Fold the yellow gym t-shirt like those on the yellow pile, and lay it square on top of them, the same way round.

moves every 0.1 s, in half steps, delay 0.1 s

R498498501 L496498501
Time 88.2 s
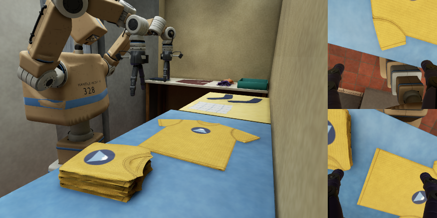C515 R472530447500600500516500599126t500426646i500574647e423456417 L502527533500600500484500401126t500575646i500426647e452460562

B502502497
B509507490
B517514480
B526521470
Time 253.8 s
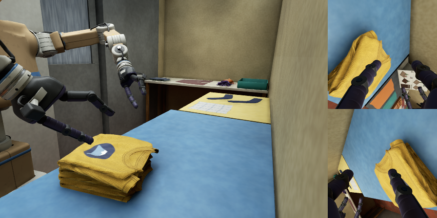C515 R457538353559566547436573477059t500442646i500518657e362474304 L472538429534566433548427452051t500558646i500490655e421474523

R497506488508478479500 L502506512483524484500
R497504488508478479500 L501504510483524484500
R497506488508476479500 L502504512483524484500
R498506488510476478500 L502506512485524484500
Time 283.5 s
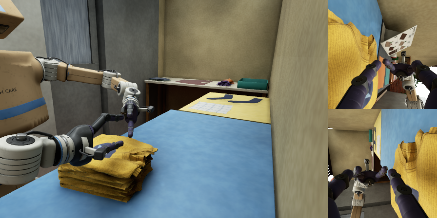C515 R464553379552519583490598484059t500442646i500518657e370524308 L469555401513525404503403475051t500558646i500491655e426529516

R469500509 L468500505
R469504509500500500500 L470504503
R472510510 L470508503
R474512510 L471510502
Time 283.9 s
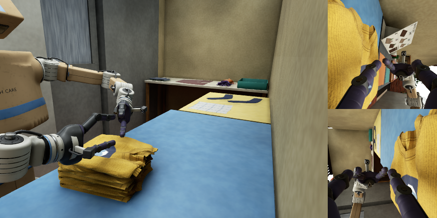C515 R458554381553519583490598484059t500442646i500518657e366524305 L463556402513525404503403475051t500558646i500491655e425530519

R479512506 L478512504
R485512505 L486514502
R492512502 L492512502
R496510501 L496510501
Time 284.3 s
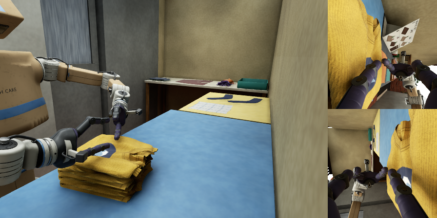C515 R454557382553519583490598484059t500442646i500518657e365526304 L459559403513525404503403475051t500558646i500491655e424532520

R496510501 L496510501
R496510501 L496510501
R496508499 L496510501
R496508499 L496510501
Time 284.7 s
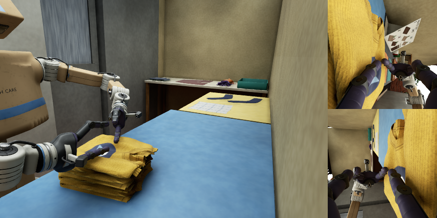C515 R454560382552519583490598484059t500442646i500518657e365528304 L459562403513525404503403475051t500558646i500491655e424534520

R498508499 L498508501
R498508499 L499510502
R498508499 L499510502
R498508499 L497510503
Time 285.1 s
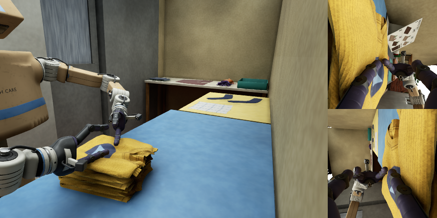C515 R454562382552519583490598484059t500442646i500518657e365529304 L459565403513525404503403475051t500558646i500491655e423535520

R498508499 L497508503
R496504499 L499504502
R496500499
hold
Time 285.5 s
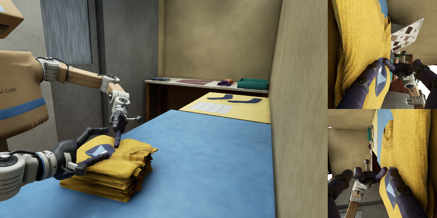C515 R454564381553519583490598484059t500442646i500518657e365530304 L459566403513525404503403475050t500558646i500492655e423536520

R498498501
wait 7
R496498501 L494500502
R492500502 L490500503
R490500503 L488500503
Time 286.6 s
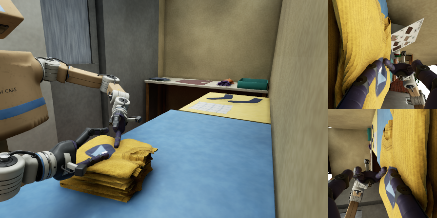C515 R453564381552519583490598484059t500442646i500518657e365530304 L458567404513525404503403475050t500558646i500492655e423536520

R490500503 L490500503
L492500502
R494498500499502498500 L494498502
R496492499 L494492502
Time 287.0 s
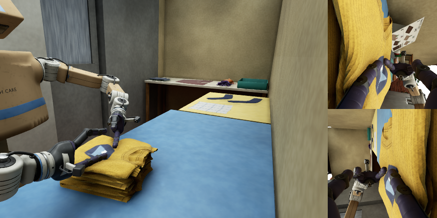C515 R452565382553519583490598484059t500442646i500518657e364530304 L457567404513525404503403475049t500558646i500492655e423536521

R496486501 L496486501
R498476501 L498476501
R498468499 L499470502
R498464499 L499464502
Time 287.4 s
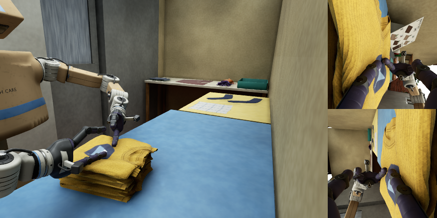C515 R452562381553519582490598484059t500442646i500518657e363528303 L457564404513525404503403475050t500558646i500491655e423534522

R498464501 L499466502502500499500
R498466499499500502500 L499466502502498501500
R497474497497502503500 L499472502502498501500
L499484502
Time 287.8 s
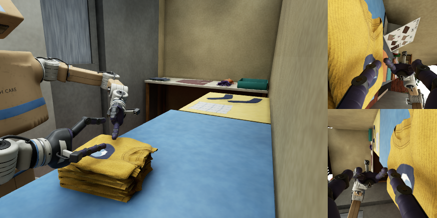C515 R452555381553520582489598483059t500442646i500518657e362524301 L457558405513527405504404474051t500558646i500491655e423531523

R498496499498500501500
R498498501
hold
hold
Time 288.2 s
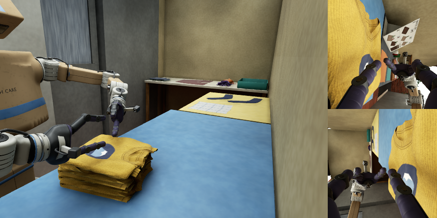C515 R452555381554521582489598482059t500442646i500518657e363523301 L457557405513527405504404473051t500558646i500491655e423530523

R497492497498500501500 L499492502502500499500
R498486494496500501500 L500486506
R498476488495502504500 L504474513506498500500
R497466484492502507500 L506466519509498502500
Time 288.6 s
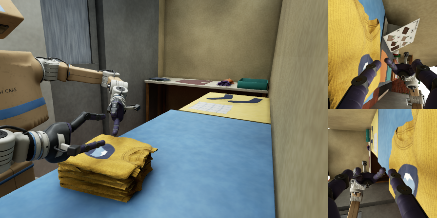C515 R452553380554524581487597480059t500442646i500518657e362521301 L458555406514529405504404471051t500558646i500491655e423528524

R498454478488502508500 L509456522513498502500
R498450473484502509500 L510450526515498502500
R500452471483502511500 L512448528518498503500
R500456473481502514500 L512454528520498504500
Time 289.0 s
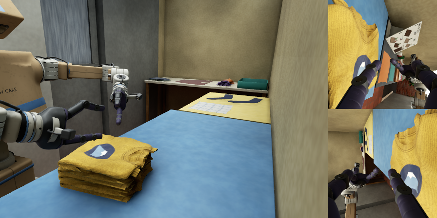C515 R452544374553535577481594471059t500442646i500518657e360511300 L460546411515539409506408462051t500558646i500491655e424519525

R502458472477502515500 L514458527526498505500
R504460472472502519500 L514460527531496505500
R504462472471502521500 L514462525533496507500
R503464474469504522500 L512464526533496507500
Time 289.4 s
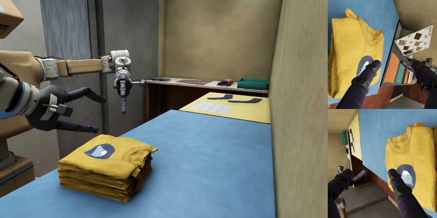C515 R453537368548555569468584455059t500442646i500518657e362497304 L464539417515557419511418444051t500558646i500490655e425506522

R503466476469504522500 L514466525535496506500
R505470475469504522500 L513468523535496506500
R506474477472504519500 L512472519531498505500
R504478480475504516500 L510478518526498505500
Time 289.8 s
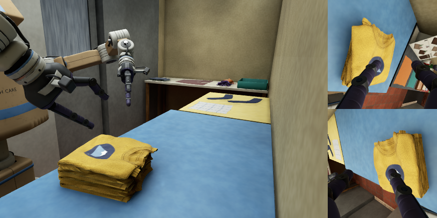C515 R454531362540574554455567441059t500442646i500518657e367483316 L467533422513575435515433427051t500558646i500490655e425492511

R502486487481502512500 L506486515522498504500
R500490492486500508500 L503490510515498502500
R499494496493500504500 L499492504509498502500
L498496501
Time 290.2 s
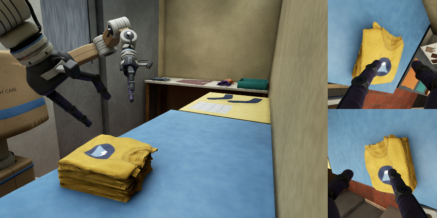C515 R455529359535582546451558435059t500442646i500518657e370478325 L468531425513582444518442420051t500558646i500490655e424485505

hold
hold
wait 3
R496498499
hold
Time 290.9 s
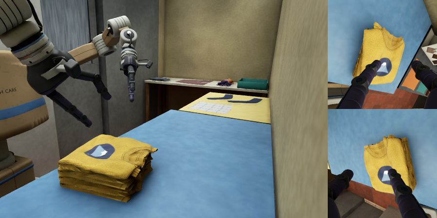C515 R455530359535582546451558435059t500442646i500518657e370478325 L469531425513582444518443420051t500558646i500490655e424485504

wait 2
Li500498501
Lt500504501i500486502
Lt500509501i500464500
Lt500514500i500452495
Lt500512499i500451491
